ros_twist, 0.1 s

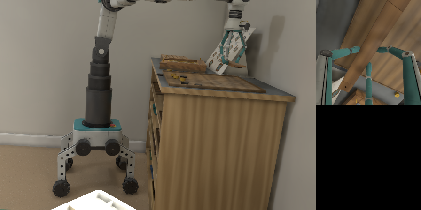R 578 -562 892, 1 0 -100, -98 18 -1, 47, tips 0 -31 200, 24 16 200, -25 16 200. Base. Camera -105 -1951 1016, 24 94 -23, 97 -22 8

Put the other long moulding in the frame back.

twist: {linear: {x: -0.095, y: 0.217, z: -0.006}, angular: {x: -0.01, y: 0.00, z: -0.04}}
gripper: {position: 0.032}
thumb: {thumb_x: 0.000, thumb_y: 0.000, thumb_z: 0.000}
index: {index_x: 0.000, index_y: 0.000, index_z: 0.000}
middle: {middle_x: 0.000, middle_y: 0.000, middle_z: 0.000}
cmd_vel: {linear: {x: 0.000, y: 0.000}, angular: {z: 0.00}}
